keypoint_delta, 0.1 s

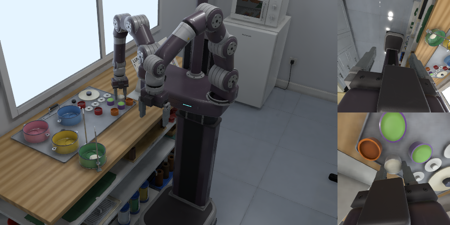R -249 1143 1836, 0 100 0, -95 -1 -33, 45. L -26 786 1116, 0 100 0, -86 0 51, 94. Base. Camera 1174, 2 56 83, 100 -4 0

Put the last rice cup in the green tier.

R500490500492500496507500502 L500500500500500500500500500
